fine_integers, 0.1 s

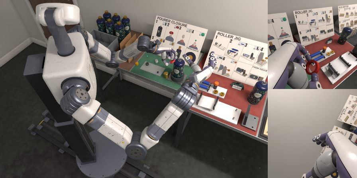R 613 -157 1393, 8 99 13, 100 -7 -5, 96, tips 15 -12 123, 21 106 124, 4 106 125, -13 107 122, -28 104 102. L 598 110 1100, 38 -55 -75, -82 -57 0, 20, tips 17 -23 107, 17 -70 107, 6 -45 64, -10 -42 57, -21 -41 52. Base. Camera 276 -779 2012, 5 63 -78, 99 -16 -6
61310,-15725,139294,-11890,-10419,-12858,9600,1494,-1203,12306,2112,10564,12424,394,10632,12533,-1255,10668,12163,-2809,10438,10222,59775,11033,110026,23596,-12298,8974,1951,1693,-2266,10678,1746,-6978,10749,626,-4458,6436,-977,-4201,5709,-2140,-4093,5218,0,0,0

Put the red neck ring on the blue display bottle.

61418,-15687,139255,-11910,-10406,-12858,9600,1492,-1200,12307,2112,10562,12425,393,10631,12533,-1256,10666,12164,-2809,10436,10223,59876,11058,109966,23609,-12292,8955,457,1669,-2554,10583,1782,-6534,10660,627,-4460,6428,-990,-4178,5720,-2074,-4072,5248,4938,-4076,1108
